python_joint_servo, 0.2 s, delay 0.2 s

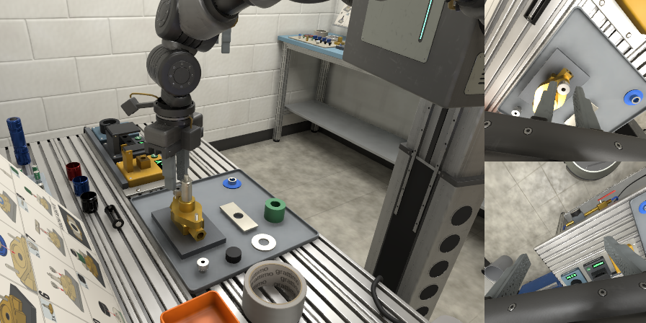R joints -38 139 37 130 -56 20 167, 412 -330 1129, 0 0 -100, 0 100 0, 110. L joints 100 -2 -127 73 -56 20 -57, 584 54 957, 0 0 -100, -71 -71 0, 25. Torso joints 817. Base. Camera 656 652 1325, -28 -83 -48, -96 29 6
right.servo_j([-0.660, 2.423, 0.638, 2.271, -0.982, 0.344, 2.913])
right.gripper.move(0.110)
left.servo_j([1.745, -0.038, -2.222, 1.272, -0.979, 0.349, -0.998])
left.gripper.move(0.025)
torso.move(0.817)
base.move(0.000, 0.000, 0.000)

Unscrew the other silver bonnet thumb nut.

left.servo_j([1.738, -0.037, -2.248, 1.280, -0.948, 0.343, -1.963])
